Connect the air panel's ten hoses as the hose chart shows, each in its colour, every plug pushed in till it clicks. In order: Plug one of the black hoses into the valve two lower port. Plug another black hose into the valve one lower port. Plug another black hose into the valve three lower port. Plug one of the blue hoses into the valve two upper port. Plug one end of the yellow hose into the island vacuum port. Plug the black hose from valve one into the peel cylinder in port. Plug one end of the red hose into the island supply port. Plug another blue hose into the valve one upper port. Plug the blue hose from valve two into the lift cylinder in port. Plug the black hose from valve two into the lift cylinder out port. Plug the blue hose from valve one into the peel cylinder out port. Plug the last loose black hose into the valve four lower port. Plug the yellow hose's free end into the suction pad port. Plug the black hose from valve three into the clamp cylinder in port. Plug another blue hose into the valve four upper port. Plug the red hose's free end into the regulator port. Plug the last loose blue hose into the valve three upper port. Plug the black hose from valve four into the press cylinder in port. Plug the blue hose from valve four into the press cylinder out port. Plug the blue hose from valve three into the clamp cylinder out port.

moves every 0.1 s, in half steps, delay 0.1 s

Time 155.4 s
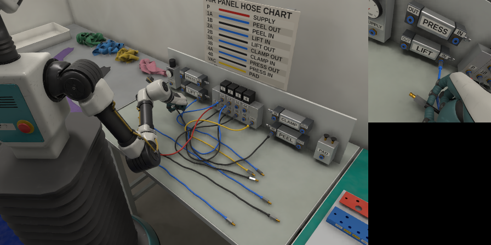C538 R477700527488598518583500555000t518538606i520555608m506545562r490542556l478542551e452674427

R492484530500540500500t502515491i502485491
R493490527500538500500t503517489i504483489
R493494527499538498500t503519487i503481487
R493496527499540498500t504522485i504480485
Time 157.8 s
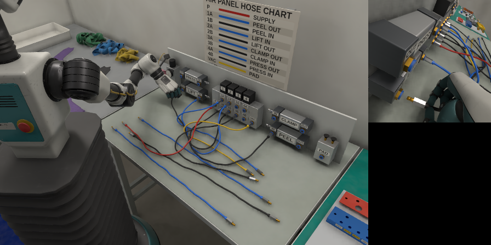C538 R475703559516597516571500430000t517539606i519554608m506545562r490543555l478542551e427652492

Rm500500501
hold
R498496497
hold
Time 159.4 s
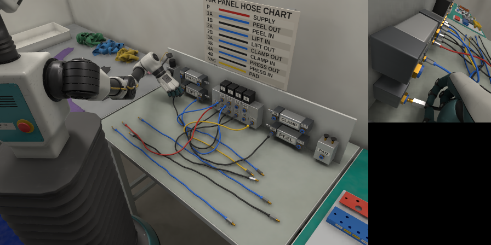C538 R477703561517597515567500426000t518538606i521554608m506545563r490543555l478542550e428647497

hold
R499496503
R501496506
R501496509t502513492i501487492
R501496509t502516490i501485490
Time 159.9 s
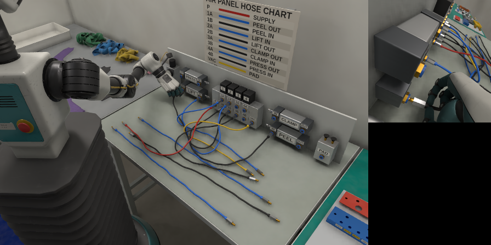C538 R477703562517597515567500426000t517538606i521554608m506545563r490543555l478542550e428645498

R503494510t503518488i503483488
R508494509t504520486i505481486
R512492514t504522484i505479484
R515492514t505524482i506477482
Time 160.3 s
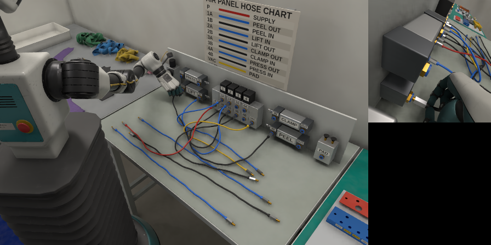C538 R478703563517598514567499426000t517539606i519554608m506545563r490543555l478542550e428641500

Rt505524483
hold
hold
hold
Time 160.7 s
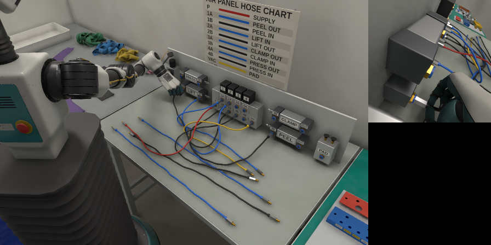C538 R478703564517598514567499426000t517539606i519555608m506545563r490543555l478542550e429637503

R504494502t505521485i505480485m500499501r500499501l500500501
R499494498t503511493i503490492m500499504r500497503
Rt501497501i500503499m500499508r500496506l501497505
R499494498t501492501i499508500m500499509r500498509l501497508
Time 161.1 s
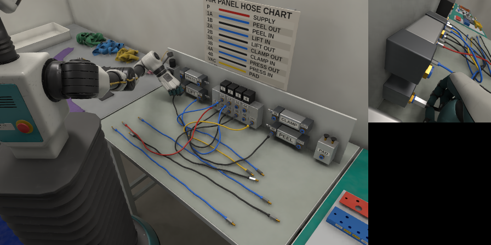C538 R478703564517597515567500426000t517539606i519555608m506544565r490541557l478542551e429639501

R498488497t501491501i499508500
R495482491500502500500t501492500i499507500m500499504
R494470485503504498500t500492501i499507500m500500502r500500502
R497456479506506494500t500495500r500500501l500500501
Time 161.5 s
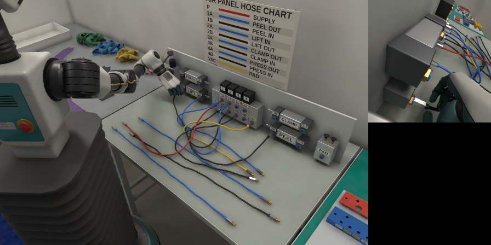C538 R478701564517597515567500425009t518530606i518564607m506543573r490540565l479539559e429642500

R507438468509510488500i500502500
R516424460512514484500t500500499
R522432462512514484500
R521448472511512487500
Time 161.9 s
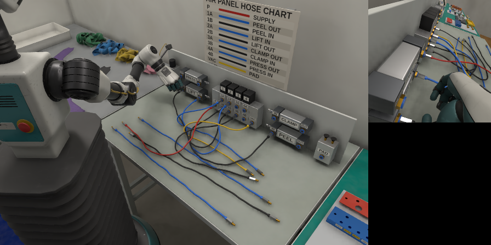C538 R481688558526594521561500421014t518526606i517568608m506543574r490540566l478539560e428651493

R513472483
hold
R499496498499500498500
hold
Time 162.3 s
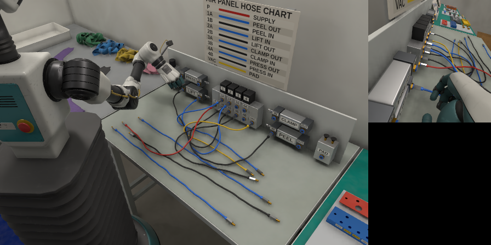C538 R483684555531592523558501418014t518526606i517567608m506543574r490540566l478539560e430654490

hold
B500499497
B499497487
B497494473
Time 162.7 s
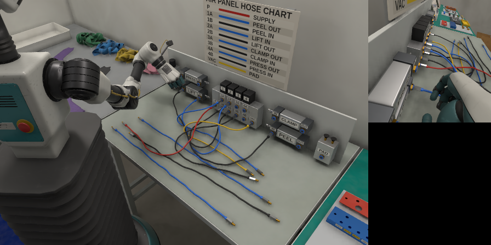C538 R484683554532592522557500418014t518526606i517567608m506543574r490540566l478539560e430654490

B495490458
B494487447
B493485437
B492484430
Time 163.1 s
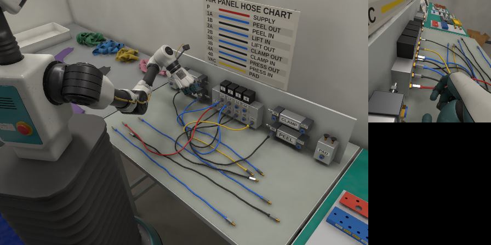C538 R504684536535592518546500411014t518526606i517567608m506543574r490540566l478539560e440654481

B492483425
B492483426
B492483428
B492485434
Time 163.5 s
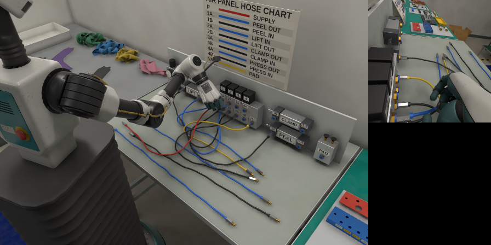C538 R531684501538592510525500403014t518526606i517567608m506543574r490540566l478539560e456654462

B493487443
B495489453
B496492467
B498496481
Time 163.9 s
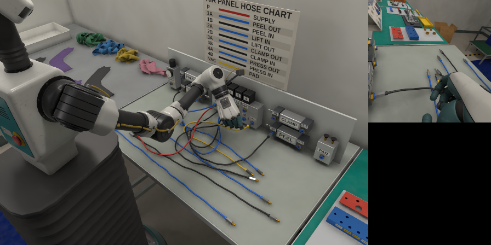C538 R546683472539592504510500400014t518526606i517567608m506543574r490540566l478539560e466654444

hold
hold
hold
hold
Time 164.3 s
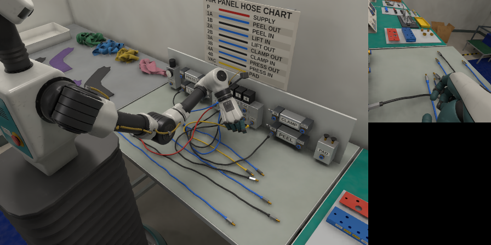C538 R547684468539592503508500400014t518526606i517567608m506543574r490540566l478539560e468654440

hold
hold
hold
hold
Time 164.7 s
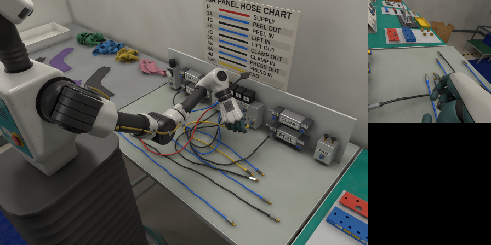C538 R547684468539592503508500400014t518526606i517567608m506543574r490540566l478539560e468654440

R500504484500504500500t499498500i499502500
R505514466501508503500
R510528441500514504500
R513534427500518504500i500501500
R515540419499518506500
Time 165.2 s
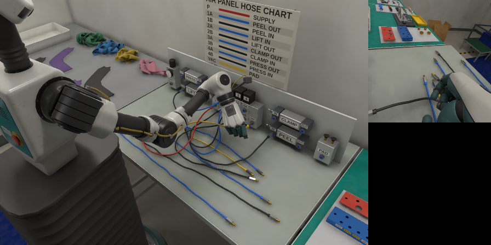C538 R548687462537593501502500400017t517525606i517569608m506543574r490540566l478539560e469656436

R514538421501518507500
R512540424501518507500
R511544431500518504500
R508538448500514504500
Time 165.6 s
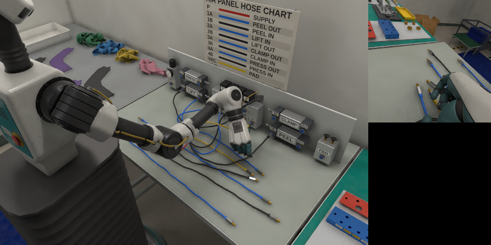C538 R552696445533594497489500401017t517525606i517570608m506543574r490540566l478539560e474659426

R505530462
R501514482500504500500
R498504495500502500500
R497496501
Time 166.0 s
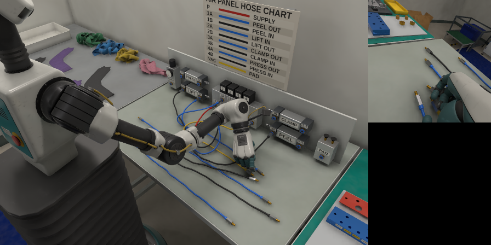C538 R553703437531595494482500402017t517525606i517570608m506543574r490540566l478539560e476660421

hold
hold
R512500486501502510500
R525504475505504521500
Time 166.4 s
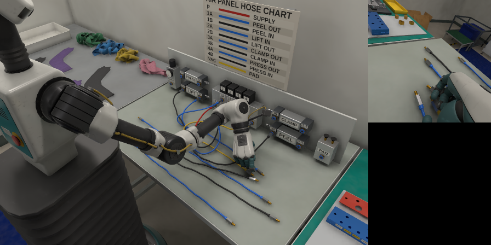C538 R553704437530595494482500402017t517525606i517570608m506543574r490540566l478539560e476660422

R521516479505504516500
R505528491
R496528500
R495516502
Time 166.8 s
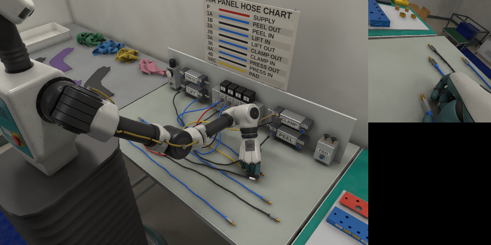C538 R557709434520598496480500402017t517525606i517570608m506543574r490540566l478539560e481655423

R491506509
R487502516
R484498521500500500500
R486498517t500499501
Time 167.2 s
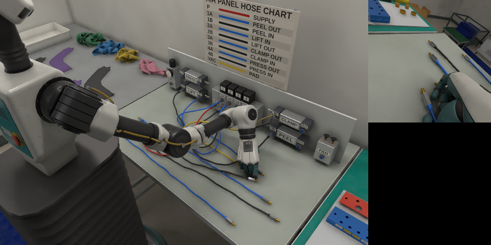C538 R555710436521598496480500402016t517525606i517570608m506543574r490540566l478539560e480655424

R492500507
R497504496
R499504493t500504501i500495500
hold
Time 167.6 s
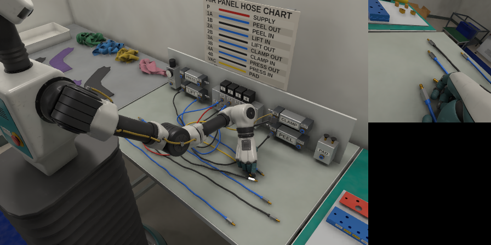C538 R554710437521598496480500402017t517525606i517569607m506543574r490540566l478539560e480654426

hold
R498504495t501504500i501495500
Ri501495500
hold
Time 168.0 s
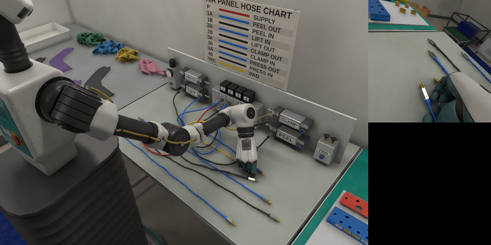C538 R555710438521598497480501402012t517527606i518564608m506543574r490540566l478539560e480654425

Rt500499500i500495500
Ri500495500
hold
Ri500495500
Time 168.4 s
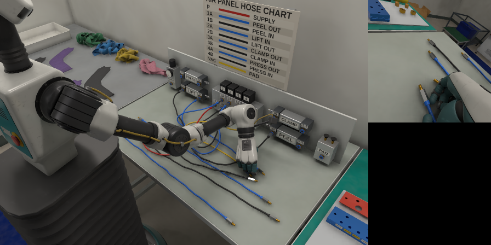C538 R555710437521598496480500402010t517526606i518558608m507543574r490540566l478539560e480654425

Ri500495500
hold
Ri501495500
Rt501504499i501496498
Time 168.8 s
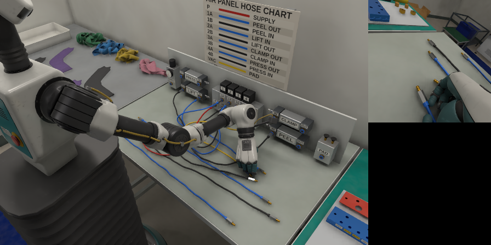C538 R555710437521598496480500402008t517526606i519555608m507543574r490540566l478539560e480654425

Rt502514495i503488492m500500498r500500498l501501498
Rt503523491i504482486m500500497r500500497
Rt503524489i505481486m500500497l501500497
R498494499t503522489i504482487m500500497r500500497l500500497
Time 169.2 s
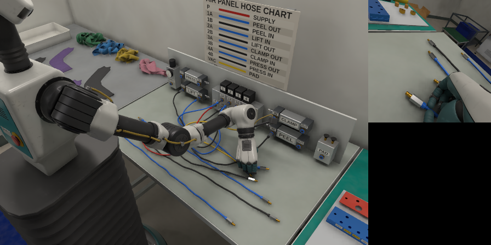C538 R555711437521598495480500402000t517533604i520549605m507544572r490540564l479540558e480654425

R497486501t504522487i505480485m500500497r500500497
R498474499t504523486i505479483m500500497r500500497l500500498
R496466498m500500497r500500497l501501498
R496462498t503519488i504482486m500500497l501501498
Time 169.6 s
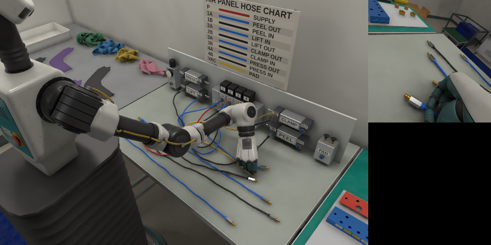C538 R555708437521598496480500402000t517535607i519549608m507544568r490540561l479539555e480655425

R496462498t503515491i504486489m500500497r500501497l500501498
R498472499t503513493i503488491m500500497l500500498
Rt502513493m500500497r500501498l500500498
Rm500501498r499501498l500501498
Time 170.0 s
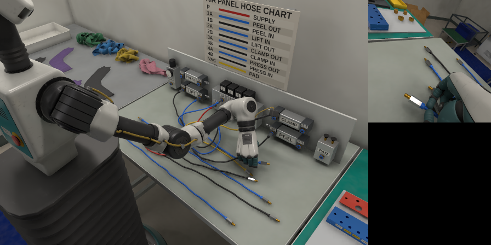C538 R554702437521598496480500402000t516535607i519549608m507544565r491541558l479540552e480655423

Rm500501498
Rr499501499
Rr500502499
R502492496500496500500
R509484491500490500500
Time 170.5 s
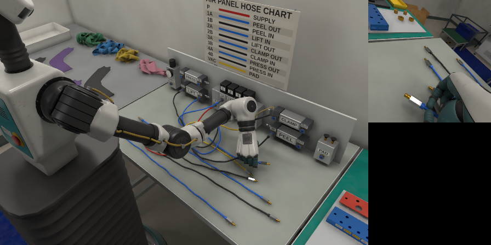C538 R555702437521598496480500402000t516534607i519549608m507545562r490542556l478541551e480655424

R519474486500482500500
R529468481500474500500
R529472480500472500500
R524480481500476500500
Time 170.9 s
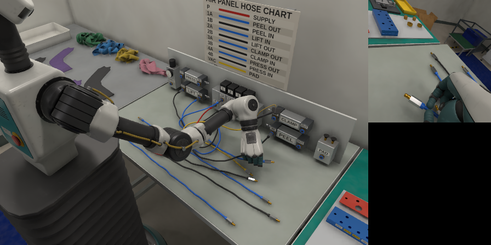C538 R559699435521598498491500400000t516534607i519549608m507545562r490543555l478542551e481656420

R516488488500484500500
hold
hold
R496496500
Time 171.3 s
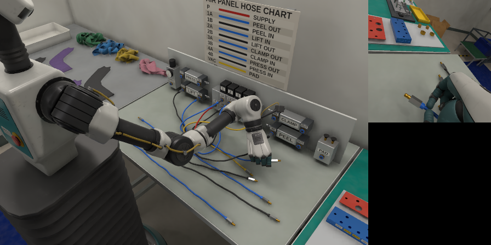C538 R563696432520598501504500400000t516534607i519549608m507545562r490543555l478542551e482656417

hold
hold
B500500501
B499500511
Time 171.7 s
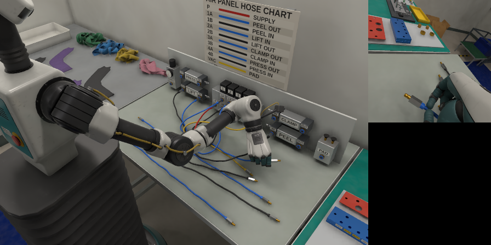C538 R563696432521598501504500400000t516534607i519549608m507545562r490543555l478542551e482656417

B498501527
B497502540
B497502540
B497501527
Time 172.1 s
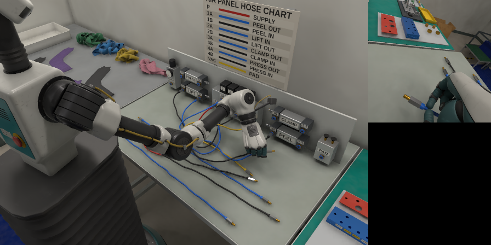C538 R560696446520598502512500401000t516534607i519549608m507545562r490543555l478542551e481656423

hold
hold
hold
hold
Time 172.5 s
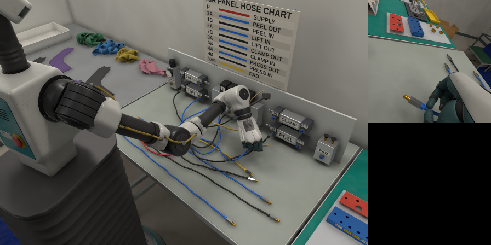C538 R558696451520598503515500401000t516534607i519549608m507545562r490543555l478542551e480656427

hold
hold
hold
hold
R506496495500492500500
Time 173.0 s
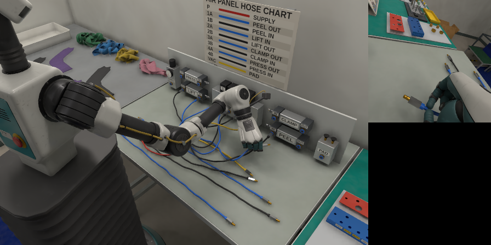C538 R558696451520598503515500401000t516534607i519549608m507545562r490543555l478542551e480656426

R517496490500484500500
R530496485500476500500
R538494481500470500500
R543494477500464500500
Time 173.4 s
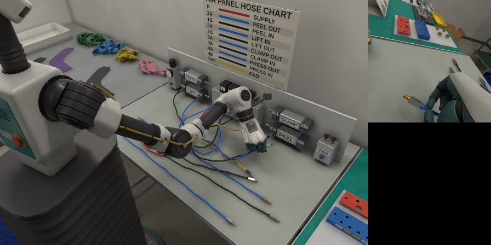C538 R562696450520598505525500403000t517534607i519549608m507545562r490543555l478542551e481657424

R543496477500464500500
R545496478501464498500t502514492i503487490
R544498480501464498500
R544500480500464500500t503517490i504485488
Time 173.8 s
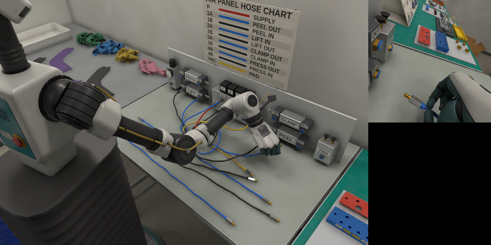C538 R571697445517598510548500412000t517534607i519549608m507545562r490543555l478542551e485657416

R544504480500464500500t503519488i504483486
R545510485501468498500t504522486i505481483
R543516491501472498500t504524484i505479481
R537516500500480500500t504526482i506478479
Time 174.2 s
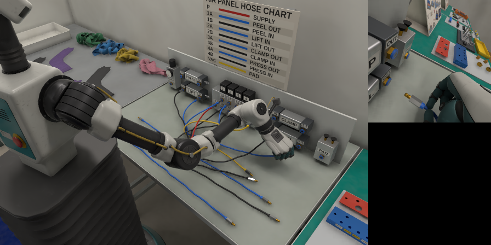C538 R581698442514598514568500427000t517535607i519549608m507545562r490543555l478542551e488655409

R527512504500486500500
R514506505
hold
hold
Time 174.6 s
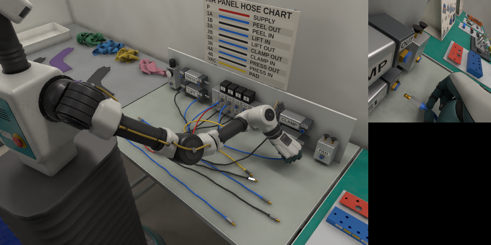C538 R587702443512598515576501435000t517535607i519549608m507545562r490543555l478542551e490652412

hold
hold
hold
R504494501
